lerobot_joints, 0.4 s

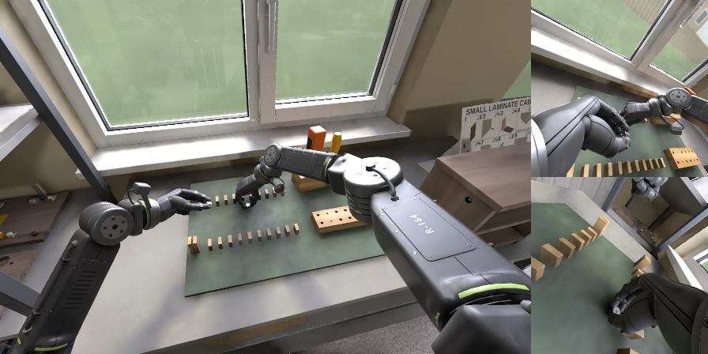R joints 79 15 -107 43 136 -52 -74, 624 -65 763, 0 0 -100, 13 99 0, 8, tips 13 30 104, 20 49 105, 6 51 105, -8 34 50, -18 34 45. L joints 24 28 -22 112 59 -61 69, 523 51 908, -7 -92 -38, -96 -4 28, 7, tips 13 -29 104, 20 -47 105, 6 -50 105, -8 -36 47, -18 -35 43. Torso joints 650. Base. Head -12 42. Camera 136 -17 1327, 72 -16 -67, -21 -98 0
{"right_j1.pos": 79.0, "right_j2.pos": 15.1, "right_j3.pos": -106.9, "right_j4.pos": 42.6, "right_j5.pos": 135.6, "right_j6.pos": -52.2, "right_j7.pos": -74.3, "right_grip.pos": 10, "right_thumb_x.pos": 13.1, "right_thumb_y.pos": 29.5, "right_thumb_z.pos": 104.1, "right_index_x.pos": 20.2, "right_index_y.pos": 49.2, "right_index_z.pos": 104.9, "right_middle_x.pos": 5.6, "right_middle_y.pos": 51.1, "right_middle_z.pos": 104.7, "right_ring_x.pos": -8.2, "right_ring_y.pos": 34.4, "right_ring_z.pos": 49.8, "right_little_x.pos": -17.9, "right_little_y.pos": 33.6, "right_little_z.pos": 45.1, "left_j1.pos": 23.5, "left_j2.pos": 27.6, "left_j3.pos": -21.8, "left_j4.pos": 111.7, "left_j5.pos": 59.2, "left_j6.pos": -60.9, "left_j7.pos": 69.4, "left_grip.pos": 9, "left_thumb_x.pos": 12.9, "left_thumb_y.pos": -28.8, "left_thumb_z.pos": 104.1, "left_index_x.pos": 20.0, "left_index_y.pos": -46.9, "left_index_z.pos": 105.1, "left_middle_x.pos": 5.6, "left_middle_y.pos": -49.6, "left_middle_z.pos": 104.9, "left_ring_x.pos": -8.1, "left_ring_y.pos": -36.2, "left_ring_z.pos": 47.0, "left_little_x.pos": -18.5, "left_little_y.pos": -35.3, "left_little_z.pos": 43.2, "t1.pos": 650.2, "forward.pos": 0.0, "left.pos": 0.0, "turn_left.pos": 0.0, "pan.pos": -12.1, "tilt.pos": 42.0}

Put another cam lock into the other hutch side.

{"right_j1.pos": 82.2, "right_j2.pos": 17.2, "right_j3.pos": -107.0, "right_j4.pos": 47.2, "right_j5.pos": 134.5, "right_j6.pos": -52.6, "right_j7.pos": -70.8, "right_grip.pos": 0, "right_thumb_x.pos": 13.4, "right_thumb_y.pos": 34.9, "right_thumb_z.pos": 102.5, "right_index_x.pos": 19.7, "right_index_y.pos": 46.7, "right_index_z.pos": 104.1, "right_middle_x.pos": 5.5, "right_middle_y.pos": 48.8, "right_middle_z.pos": 103.8, "right_ring_x.pos": -8.2, "right_ring_y.pos": 35.3, "right_ring_z.pos": 48.9, "right_little_x.pos": -17.7, "right_little_y.pos": 34.0, "right_little_z.pos": 45.0, "left_j1.pos": 23.5, "left_j2.pos": 27.6, "left_j3.pos": -21.7, "left_j4.pos": 111.7, "left_j5.pos": 59.2, "left_j6.pos": -60.9, "left_j7.pos": 69.4, "left_grip.pos": 0, "left_thumb_x.pos": 12.8, "left_thumb_y.pos": -37.7, "left_thumb_z.pos": 101.2, "left_index_x.pos": 19.1, "left_index_y.pos": -44.2, "left_index_z.pos": 104.5, "left_middle_x.pos": 5.3, "left_middle_y.pos": -44.0, "left_middle_z.pos": 102.3, "left_ring_x.pos": -8.1, "left_ring_y.pos": -36.3, "left_ring_z.pos": 46.8, "left_little_x.pos": -18.3, "left_little_y.pos": -35.3, "left_little_z.pos": 43.2, "t1.pos": 650.2, "forward.pos": 0.0, "left.pos": 0.0, "turn_left.pos": 0.0, "pan.pos": -12.0, "tilt.pos": 42.0}
